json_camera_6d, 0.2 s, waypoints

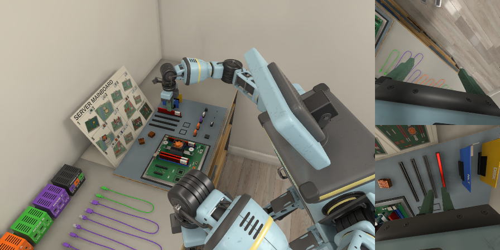R -90 -93 1348, 0 72 69, 33 -65 69, 20. L 7 282 643, 0 72 69, 18 68 -71, 110. Base. Camera 947, 0 -72 -69
{"right": {"position": [-0.090, -0.093, 1.348], "rotation": [-0.945, -0.225, 0.236, 0.326, -0.651, 0.686], "gripper": 0.020}, "left": {"position": [0.007, 0.282, 0.643], "rotation": [0.983, -0.125, 0.136, 0.184, 0.680, -0.710], "gripper": 0.110}, "base": [0.000, 0.000, 0.000]}

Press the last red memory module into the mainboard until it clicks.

{"right": {"position": [-0.097, -0.095, 1.377], "rotation": [-0.946, -0.230, 0.229, 0.324, -0.652, 0.686], "gripper": 0.020}, "left": {"position": [0.007, 0.282, 0.642], "rotation": [0.983, -0.125, 0.136, 0.184, 0.680, -0.710], "gripper": 0.110}, "base": [0.000, 0.000, 0.000]}
